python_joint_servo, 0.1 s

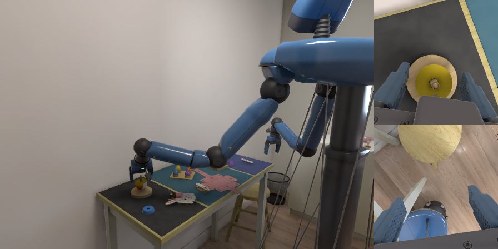R joints 21 10 105 1 -106 170, 488 -365 32, 14 -3 -99, -18 -98 1, 94. L joints 57 33 72 29 -93 -67, 488 645 77, 50 -13 -86, -25 -97 0, 78. Torso joints 646. Base. Camera -504 1023 554, 82 -54 -20, -55 -84 0
right.servo_j([0.362, 0.170, 1.824, 0.020, -1.851, 2.963])
right.gripper.move(0.094)
left.servo_j([0.997, 0.577, 1.252, 0.513, -1.631, -1.165])
left.gripper.move(0.078)
torso.move(0.646)
base.move(0.000, 0.000, 0.000)

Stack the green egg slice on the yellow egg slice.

right.servo_j([0.363, 0.170, 1.824, 0.021, -1.850, 2.962])
left.servo_j([0.983, 0.556, 1.361, 0.495, -1.665, -1.046])
